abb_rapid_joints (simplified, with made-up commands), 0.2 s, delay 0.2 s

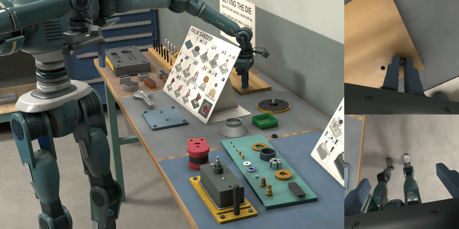R joints 106 41 -87 113 -74 97 -107, 392 -140 326, 0 0 -100, 0 -100 0, 110. L joints 79 70 -120 49 -63 58 -7, 390 653 33, 1 0 -100, 36 -93 0, 10. Torso joints 510. Base. Camera 1697 -1094 832, -65 65 -39, 72 69 -6
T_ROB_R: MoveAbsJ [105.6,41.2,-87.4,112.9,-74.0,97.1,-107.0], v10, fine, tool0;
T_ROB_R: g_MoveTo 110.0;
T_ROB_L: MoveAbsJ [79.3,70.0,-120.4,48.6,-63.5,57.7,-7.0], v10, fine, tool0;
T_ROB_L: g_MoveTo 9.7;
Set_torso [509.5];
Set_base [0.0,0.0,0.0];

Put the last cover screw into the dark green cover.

T_ROB_R: MoveAbsJ [105.6,41.2,-87.4,113.0,-74.0,97.1,-107.0], v10, fine, tool0;
T_ROB_L: MoveAbsJ [84.0,72.7,-120.5,52.3,-67.5,60.6,-4.7], v100, fine, tool0;
T_ROB_L: g_MoveTo 0.3;
Set_base [0.2,-0.2,0.0];
